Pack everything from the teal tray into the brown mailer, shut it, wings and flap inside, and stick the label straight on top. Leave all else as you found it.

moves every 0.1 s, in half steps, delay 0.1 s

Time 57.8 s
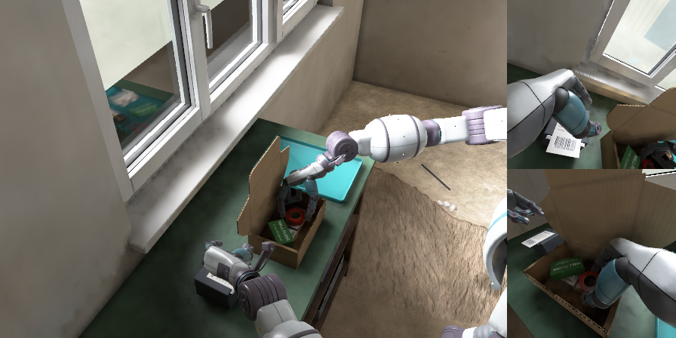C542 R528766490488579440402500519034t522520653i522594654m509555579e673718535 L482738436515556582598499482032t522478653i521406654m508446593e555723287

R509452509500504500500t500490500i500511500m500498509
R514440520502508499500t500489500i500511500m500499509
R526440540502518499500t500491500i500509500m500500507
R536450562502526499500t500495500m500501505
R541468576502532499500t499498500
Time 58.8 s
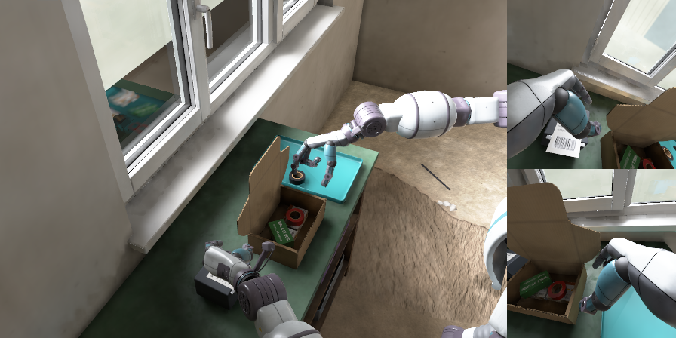C542 R541750515469581450415500552057t521505653i522611655m509554592e696706540 L482738436515556582598499482032t522478653i521406654m508446593e555723287

R484538585503532498500e490528482
R472536576503528498500
R473528556503522498500
R482520534503514500500
R490510517503508500500
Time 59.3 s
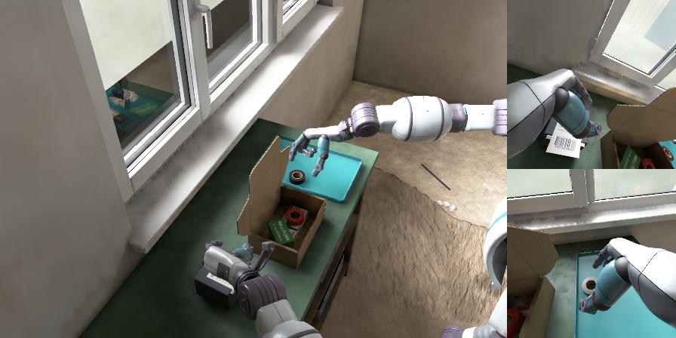C542 R537759540457582462434500575057t521505653i522611655m509554592e694713536 L482739436515556581598499482032t522478653i521406654m508446593e555723287

R496506505
R498502501
hold
hold
hold
R499504498t500505500i500496500
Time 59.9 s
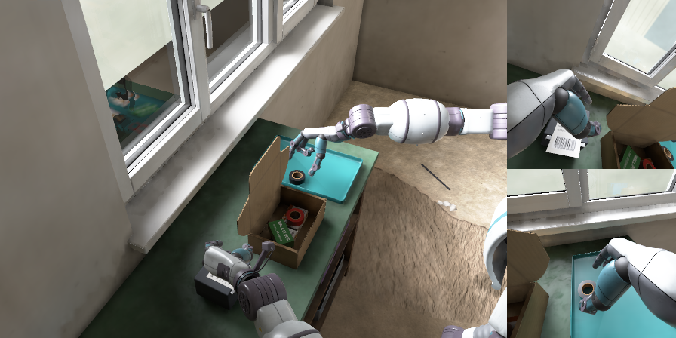C542 R536761542456582464436499577057t521505653i522611655m509554592e692715535 L482738436515556581598499482032t522478653i521406654m508446593e555723287

R499508498t500506500i500495500
R498516497t500506500i500495500
R497520495t500505500i500495500
R495526496t500505500i500495500
R495530496i500495500
